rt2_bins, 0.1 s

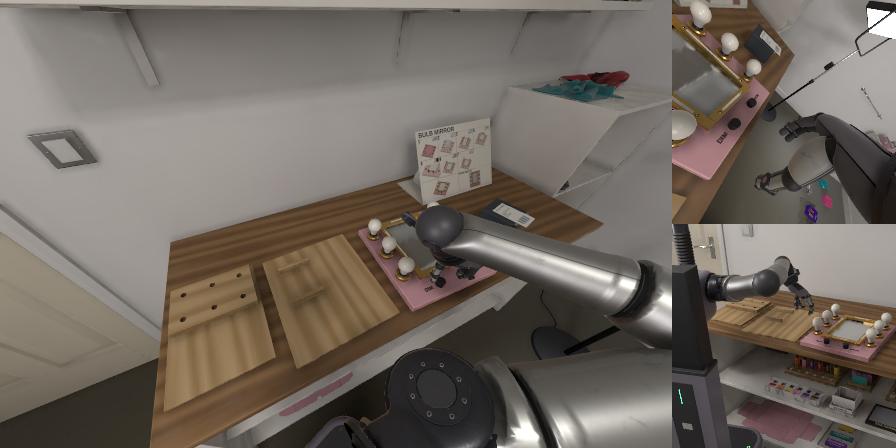R 170 -431 187, 1 1 -100, -46 -89 -2, 61, tips 12 3 105, 20 76 105, 6 76 105, -8 34 55. Base. Head -40 43. Camera 112 -55 607, 56 -47 -68, -64 -76 0

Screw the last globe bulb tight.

0 128 128 128 128 128 128 63 128 128 128 128 128 128 128 128 128 128 128 128 128 128 128 128 128
